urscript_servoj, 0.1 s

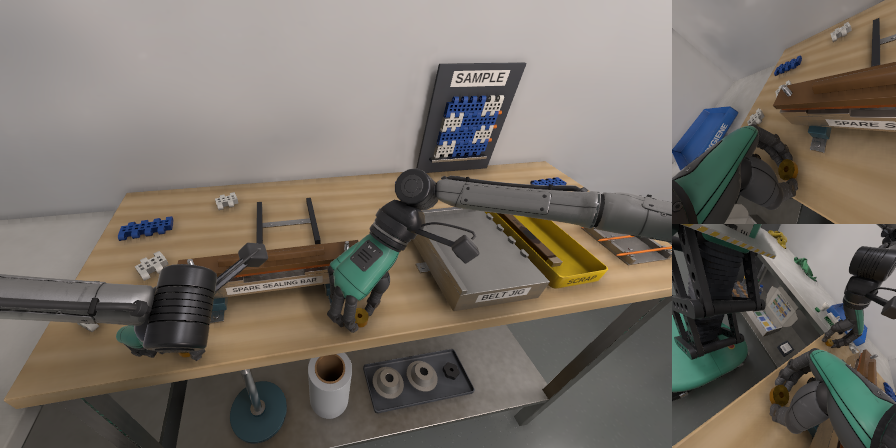R joints 94 52 -99 100 123 -67 -78, 424 -123 866, -1 0 -100, -43 91 1, 23, tips 15 25 124, 24 63 126, 6 63 126, -10 40 66, -21 39 59. L joints 111 37 -119 126 59 -93 138, 423 140 865, 1 0 -100, -71 -71 -1, 23, tips 15 -26 124, 24 -64 125, 6 -63 125, -10 -40 64, -21 -39 58. Torso joints 233. Base. Head -12 31. Camera 149 -18 1295, 76 -17 -63, -20 -98 3
servoj([1.6356, 0.9098, -1.7333, 1.7502, 2.1385, -1.1616, -1.3608]) # right
rq_move(193) # right
set_thumb([0.015, 0.025, 0.124]) # right
set_index([0.024, 0.063, 0.126]) # right
set_middle([0.006, 0.063, 0.126]) # right
set_ring([-0.010, 0.040, 0.066]) # right
set_little([-0.021, 0.039, 0.059]) # right
servoj([1.9334, 0.6440, -2.0847, 2.2062, 1.0246, -1.6279, 2.4040]) # left
rq_move(195) # left
set_thumb([0.015, -0.026, 0.124]) # left
set_index([0.024, -0.064, 0.125]) # left
set_middle([0.006, -0.063, 0.125]) # left
set_ring([-0.010, -0.040, 0.064]) # left
set_little([-0.021, -0.039, 0.058]) # left
set_torso([0.233])
set_base([0.000, 0.000, 0.0000])
set_head([-0.2019, 0.5488])

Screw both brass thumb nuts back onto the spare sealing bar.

servoj([1.6472, 0.9141, -1.7230, 1.7559, 2.1441, -1.1762, -1.3500]) # right
rq_move(238) # right
set_thumb([0.017, 0.044, 0.119]) # right
set_index([0.023, 0.056, 0.123]) # right
set_middle([0.006, 0.055, 0.122]) # right
set_ring([-0.010, 0.040, 0.063]) # right
set_little([-0.021, 0.039, 0.057]) # right
servoj([1.9448, 0.6475, -2.0658, 2.2065, 1.0499, -1.6444, 2.3998]) # left
rq_move(237) # left
set_thumb([0.016, -0.043, 0.120]) # left
set_index([0.023, -0.056, 0.123]) # left
set_middle([0.006, -0.056, 0.122]) # left
set_ring([-0.010, -0.040, 0.061]) # left
set_little([-0.021, -0.039, 0.056]) # left
